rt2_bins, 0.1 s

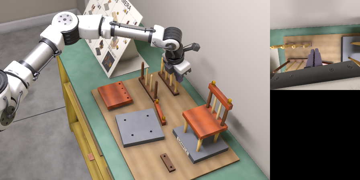R 909 34 140, 28 4 -96, 16 -99 0, 2. Base. Camera 323 -761 1020, 32 64 -70, 90 -43 2

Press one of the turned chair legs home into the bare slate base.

0 131 135 128 129 124 126 197 128 128 128
